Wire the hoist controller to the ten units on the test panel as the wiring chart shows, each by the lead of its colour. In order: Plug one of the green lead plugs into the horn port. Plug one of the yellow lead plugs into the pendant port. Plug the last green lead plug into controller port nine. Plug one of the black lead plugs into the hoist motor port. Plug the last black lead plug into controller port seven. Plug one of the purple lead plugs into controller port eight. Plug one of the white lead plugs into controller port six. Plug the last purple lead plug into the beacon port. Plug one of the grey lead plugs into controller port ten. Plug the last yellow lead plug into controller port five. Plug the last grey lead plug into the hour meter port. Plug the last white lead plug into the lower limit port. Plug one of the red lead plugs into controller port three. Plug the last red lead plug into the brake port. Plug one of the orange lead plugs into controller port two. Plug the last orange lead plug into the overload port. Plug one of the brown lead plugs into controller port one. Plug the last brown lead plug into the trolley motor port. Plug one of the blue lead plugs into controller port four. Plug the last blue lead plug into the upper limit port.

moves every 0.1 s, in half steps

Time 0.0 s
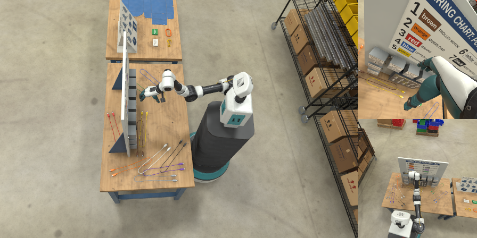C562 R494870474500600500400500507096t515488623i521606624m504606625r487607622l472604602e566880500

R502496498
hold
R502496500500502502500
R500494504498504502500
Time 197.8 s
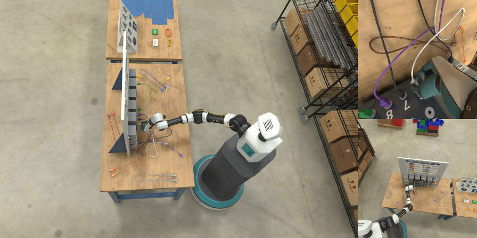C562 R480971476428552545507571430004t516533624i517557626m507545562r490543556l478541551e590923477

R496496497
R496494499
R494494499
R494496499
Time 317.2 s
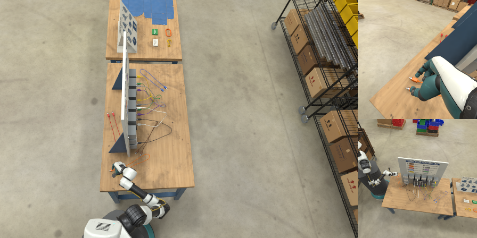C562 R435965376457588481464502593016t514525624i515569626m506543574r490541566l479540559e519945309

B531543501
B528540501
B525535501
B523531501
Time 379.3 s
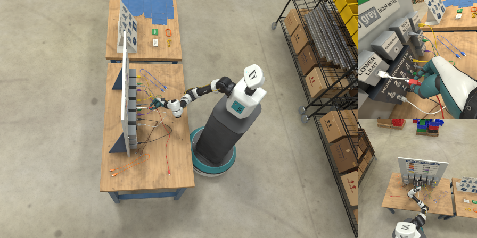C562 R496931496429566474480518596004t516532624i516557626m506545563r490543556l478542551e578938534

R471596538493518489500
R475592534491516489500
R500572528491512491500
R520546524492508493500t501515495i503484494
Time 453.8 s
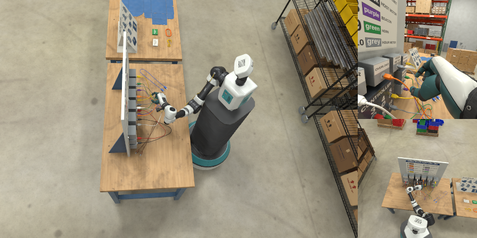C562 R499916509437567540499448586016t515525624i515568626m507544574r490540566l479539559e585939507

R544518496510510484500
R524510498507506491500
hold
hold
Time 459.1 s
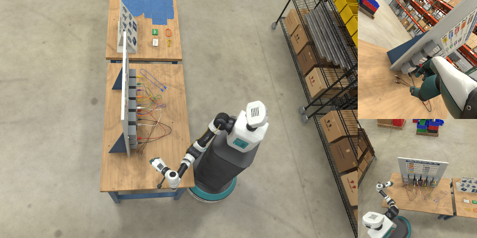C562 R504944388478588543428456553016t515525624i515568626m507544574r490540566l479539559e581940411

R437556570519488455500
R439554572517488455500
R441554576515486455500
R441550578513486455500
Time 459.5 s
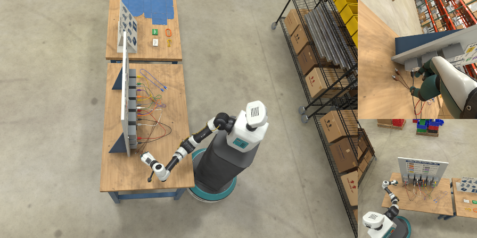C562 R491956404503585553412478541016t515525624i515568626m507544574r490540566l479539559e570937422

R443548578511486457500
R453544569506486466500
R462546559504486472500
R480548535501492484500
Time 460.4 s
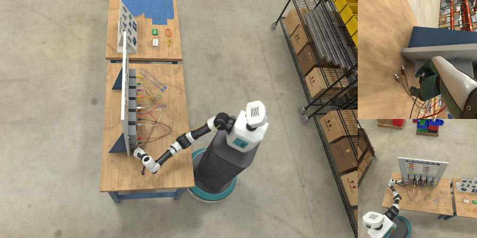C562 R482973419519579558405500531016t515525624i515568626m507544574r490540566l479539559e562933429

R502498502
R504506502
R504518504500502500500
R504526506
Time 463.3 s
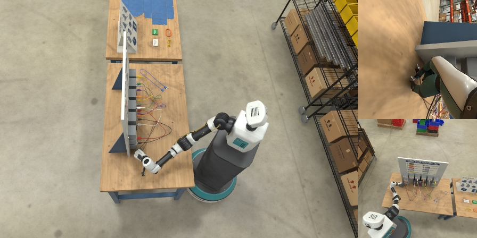C562 R482988421520579558405500533003t515533624i516558626m507544572r490540564l479539557e564934426

Rt501515495i502485495m500500497r500500497
Rm500500497r500500497l501501498
Rm500500497l500500498
Rm500500497r499500497l500500498
Rm500500497l500500498
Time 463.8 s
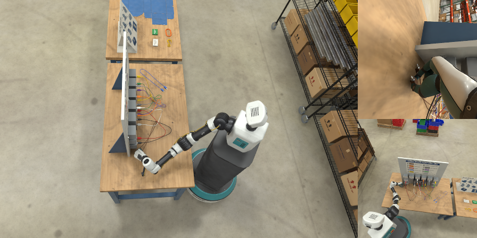C562 R482988421520579558405500533003t515534624i516558626m507544568r491540561l479539555e564934426

R504480502t502514495m500500497r500501497l500501498
R502456502
R502436502m500500497r500501498l500501498
R502428502
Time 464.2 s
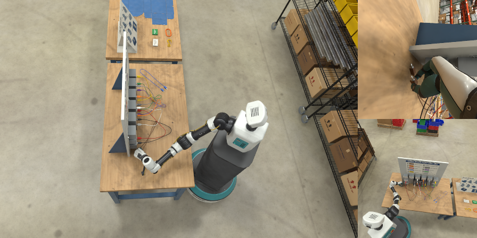C562 R482982421519579558405499533003t515534624i516558626m507544565r490541558l479540552e563934429

R504426500
R504424498m500501499r500501499l500501499
R521436481502492500500
R547460449504478500500
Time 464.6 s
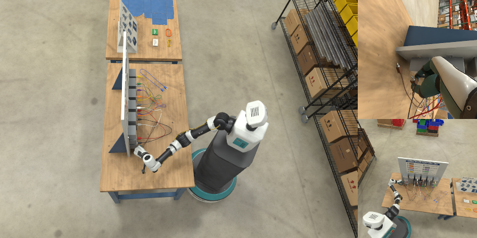C562 R483967419518579559405499530003t515534624i516558626m507545562r490542556l478542551e562933432

R567482425506464502500
R574494415504454502500
R575512421502452502500
R571534429500454500500
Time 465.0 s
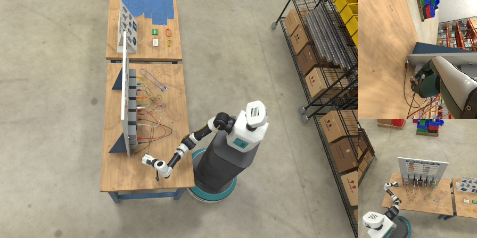C562 R495965405501577563400497505003t515534624i516558626m507545562r490542556l478542551e574943431

R565558446498460498500
R551572460498468496500
R534570470498480496500
R522558470498490496500
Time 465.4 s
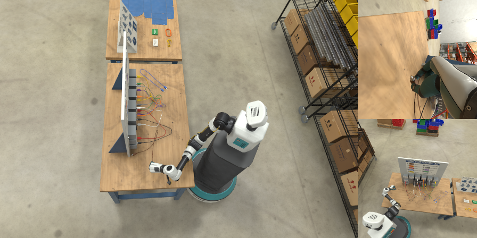C562 R507979393485578561403499477003t515534624i516558626m507545562r490542556l478542551e587950431

R514542471
R510532473
R507520482
R505510492498500500500
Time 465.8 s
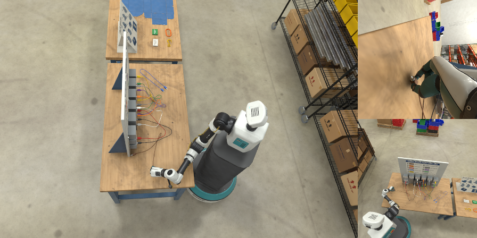C562 R509987388485578560403500476003t515534624i516558626m507545562r490542556l478542551e590950427

hold
hold
R502496500t503514496i502485494r499501500
hold
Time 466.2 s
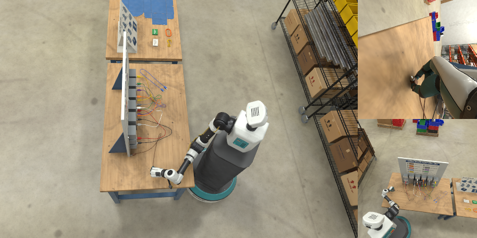C562 R509988388485579559403500476003t515534624i516558626m507545562r490542556l478542551e590950427

Rt501507498i501492497
Rt499501500i500501501r501499500
Rt499498499i500503500
Rt499496500i500504500
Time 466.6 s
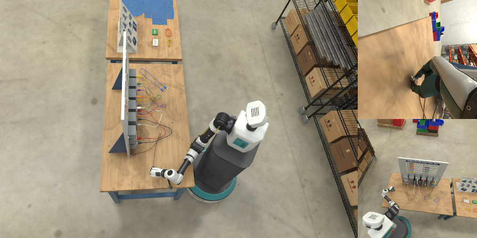C562 R509988387485579559403500476006t515532624i516560626m507545562r491542556l478542551e590950427

Rt500491500i500510499m500500502r500499502l500499501
Rm500497504l501498505
Rt500497500i499505500m500499505r499499506l500499504
Rm499500506l501498504
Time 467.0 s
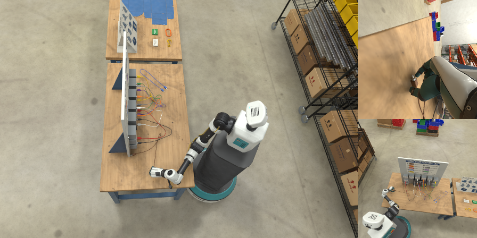C562 R509988387485579559403500476017t515524624i515569625m507543566r490541559l478540554e590950427

Rm499500506l500499504
Rm500500502r500500502l501499504
Rm500500502r500500502l500500503
Rm500500502r500500502
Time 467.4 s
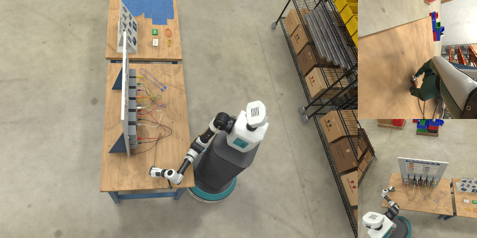C562 R509988387485579559403500476016t515525624i515569626m506543571r490540564l478539559e590950427

Rr500500502
R502482500m500500502
R504460498m500500502r500500501
R506438494
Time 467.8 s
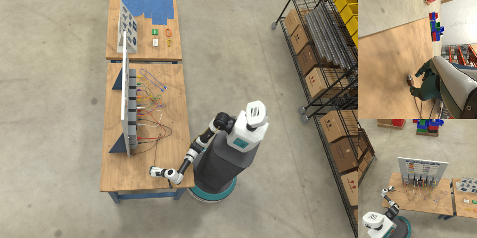C562 R509983387485579559403500476016t515525624i515569626m506543574r490540566l478539559e590950427

R505430492
R504434476492496497500
R502448446477492489500
R501462424465488484500
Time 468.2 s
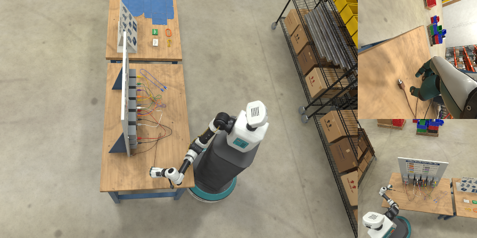C562 R509971379487586550404502472016t515525624i515569626m506543574r490540566l478539559e588948423

R498468412459486483500
R500472410457486481500
R502472408455486481500
R502472410455486481500
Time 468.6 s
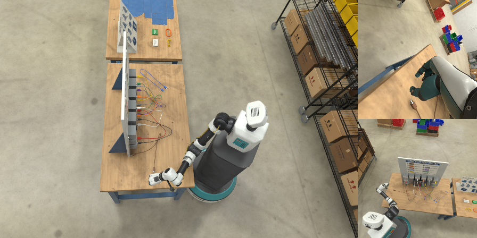C562 R509967361494597524407504463016t515525624i515569626m506543574r490540566l478539559e583944417

R502472414457486483500
R505474422461486485500
R505474427463488484500
R506478439467490486500
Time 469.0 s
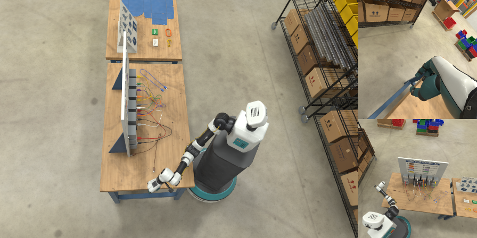C562 R510962341507600493412503452016t515525624i515569626m506543574r490540566l478539559e579940414

R507480449471492488500
R506486468482494493500
R503490486490498497500
hold
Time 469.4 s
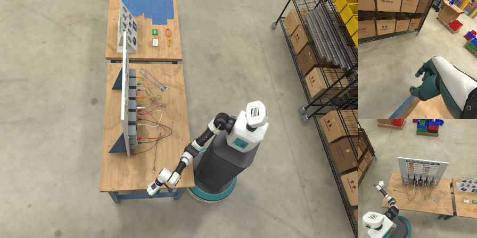C562 R511960334512598482414501449016t515525624i515569626m506543574r490540566l478539559e577939413

R502496502
hold
B496500495
B485502481
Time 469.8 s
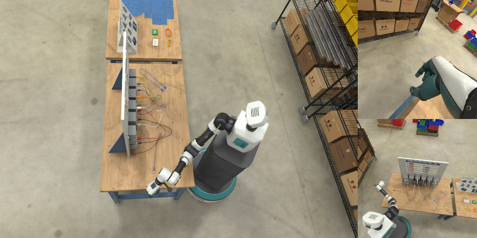C562 R510960335512598482414501449016t515525624i515569626m506543574r490540566l478539559e577939414

B470504463
B458505449
B453505444
B457505448
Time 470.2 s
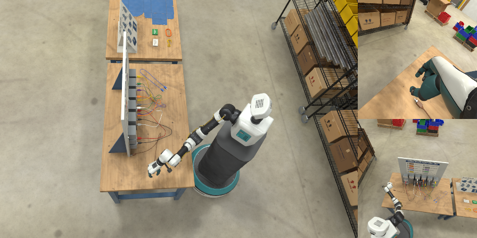C562 R509960370509598480408501461016t515525624i515569626m506543574r490540566l478539559e585939439

B468504461
B484502479
hold
hold
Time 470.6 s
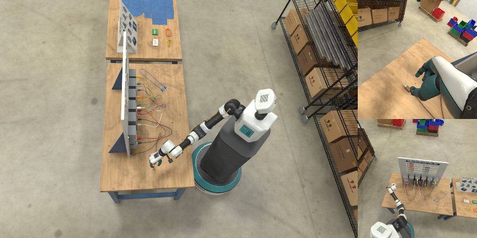C562 R510960387508598480405501468016t515525624i515569626m506543574r490540566l478539559e591938450

hold
hold
hold
hold
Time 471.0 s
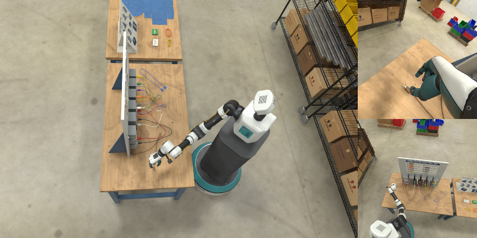C562 R510960387508598480405501468016t515525624i515569626m506543574r490540566l478539559e591939450

hold
hold
hold
hold
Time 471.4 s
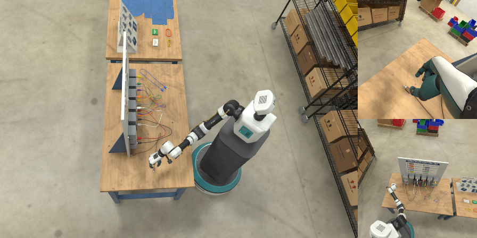C562 R510960387508598480405501468016t515525624i515569626m506543574r490540566l478539559e591939450

R498508509489502497500
R495522518476502494500
R491534527466504491500
R490536530459506489500
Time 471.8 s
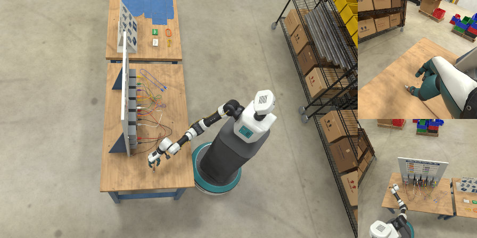C562 R509965390511593466405500469016t515525624i515569626m506543574r490540566l478539559e590940460

R493536533457506487500
R495536535457506487500
R497538534462506490500
R500540529469508492500
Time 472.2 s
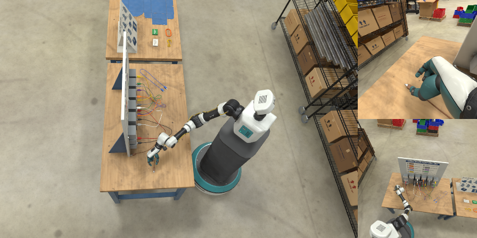C562 R507974396517576438403500474016t515525624i515569626m506543574r490540566l478539559e590941477

R501544518480506495500
R502544508
R502528501
R504508499500500500500
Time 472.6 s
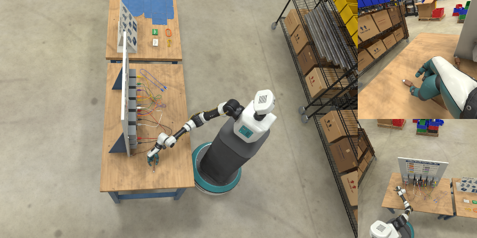C562 R507981398517572433403500476016t515525624i515569626m506543574r490540566l478539559e592942479

hold
hold
R505496503500506500500
R509496504500514500500
R513496502500520500500
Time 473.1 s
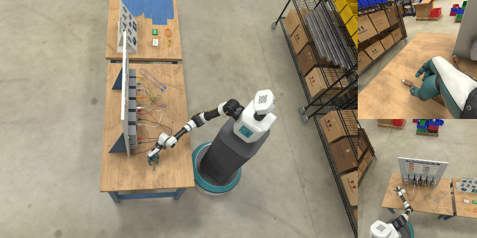C562 R507981398514572432402500480016t515525624i515569626m506543574r490540566l478539559e593943480

R513496502501522502500
R513498501501522502500
R512502497500520500500
R506510486500512500500
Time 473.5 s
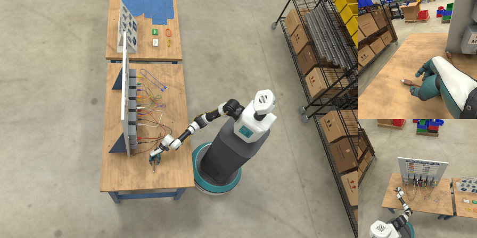C562 R509981398504572431400500494016t515525624i515569626m506543574r490540566l478539559e599947478

R502520477
R499520475
R500516479
R501512483
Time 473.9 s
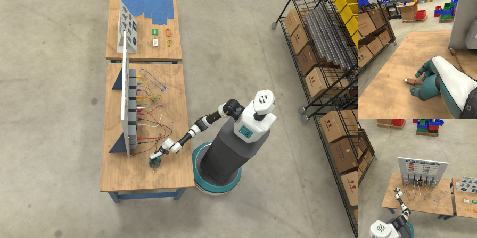C562 R509986393502572431400500497016t515525624i515569626m506543574r490540566l478539559e601948472

R502508487
R502504493
hold
hold
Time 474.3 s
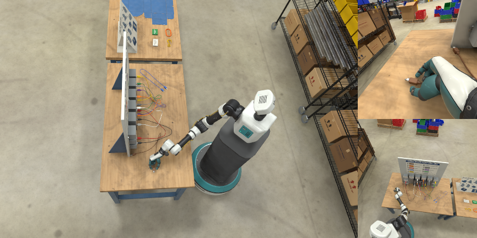C562 R509988392502572431400500497016t515525624i515569626m506543574r490540566l478539559e601948470

hold
Rt500504500i500494500
hold
Rt500504500i501493500
Rt500504500i501493500
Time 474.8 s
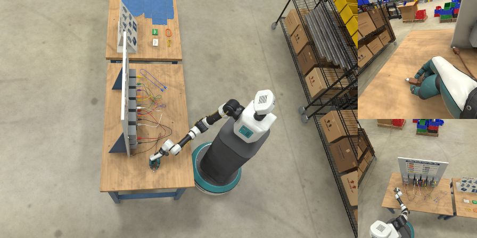C562 R509988392502572431400500497009t515529624i515563626m506543574r490540566l478539559e601948470

Rt500504500i501493500
Rt500504500i501493499
Rt499500500i500497499
Rt500506498i501493497m500500499r500500499l501500499
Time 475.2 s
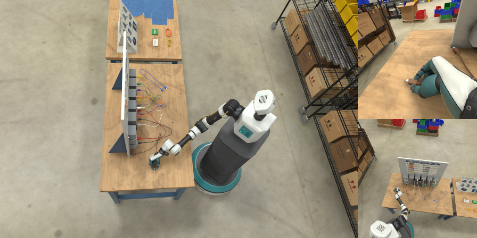C562 R509988392502572431400500497005t515530625i516558626m506543574r490540566l478539559e601948470

Rt501512496i502488496m500500497r500500497l501500497
Rt502515495i503486495
Ri502486495m500500497r500500497l501500497
Rm500500497r500500497l501501497
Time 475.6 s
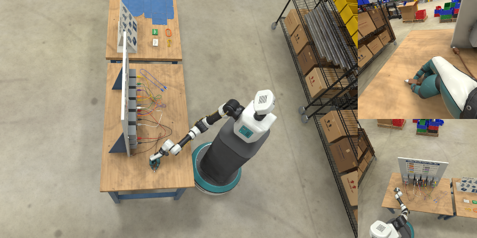C562 R509988392502572431400500497003t515532624i516557626m506543571r490540562l479539556e601948470

Rm500500497
Rm500500497r500500497l500500498
Rm500500497l500500498
R502484499t503520493i504479491m500500497r500501497
R502462499t503524491i505476489m500500497l500501498
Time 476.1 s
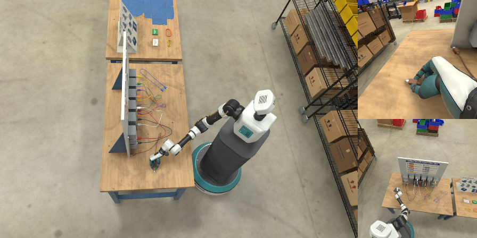C562 R509987392502572431400500497003t515532624i516557625m507544566r490540558l479540553e601948470

R502440501i505476489m500500497
R504426501498500501500t503525491m500501498r500501499l500501499
R507414502498498499500m500501498l500501499
R509406502496494499500
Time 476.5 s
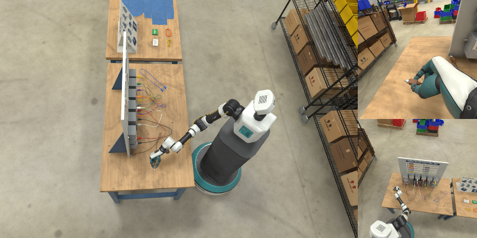C562 R509973392502572430400500497003t515533624i516556625m507544563r490542557l478541551e599947474

R509402504494492500500r499501499
R511402503493492498500
R513400502493490498500
R513400502493490498500
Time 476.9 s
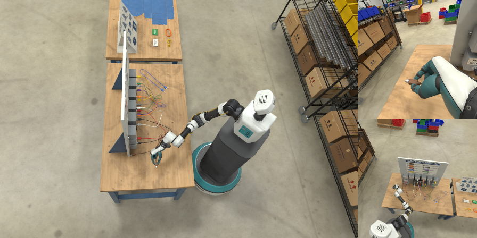C562 R511953392507568427400501492003t515533624i516557625m507545563r490542556l478541551e593943480

R511402503495492497500
R511402503495492497500
R513400502493490498500
R513402502493490498500
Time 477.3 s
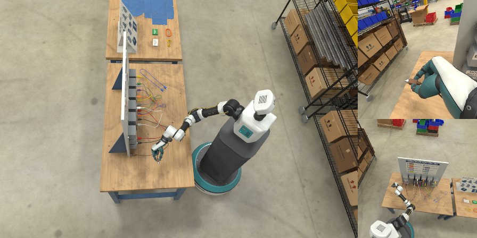C562 R514933393512565425401502486003t515533624i516557625m507545563r490542556l478541551e584935486

R511400503493492498500
R511400503494492500500
R513402502494492500500
R513400502493490498500
